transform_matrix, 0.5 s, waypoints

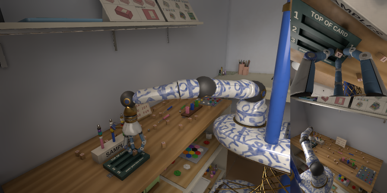R 423 526 43, -3 4 -100, 1 -100 -4, 30, tips 0 -23 146, 20 11 146, -20 11 146. Base. Camera -130 991 546, 66 -68 -32, -74 -67 -9
matrix: 1.000 0.014 -0.026 0.423 0.015 -0.999 0.037 0.526 -0.026 -0.037 -0.999 0.043; gripper: 0.030; thumb: 0.000 -0.023 0.146; index: 0.020 0.011 0.146; middle: -0.020 0.011 0.146
base: 0.000 0.000 0.000

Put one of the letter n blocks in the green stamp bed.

matrix: 0.880 0.475 -0.032 0.452 0.475 -0.880 0.016 0.432 -0.020 -0.029 -0.999 0.087; thumb: 0.000 -0.022 0.146; middle: -0.021 0.012 0.147
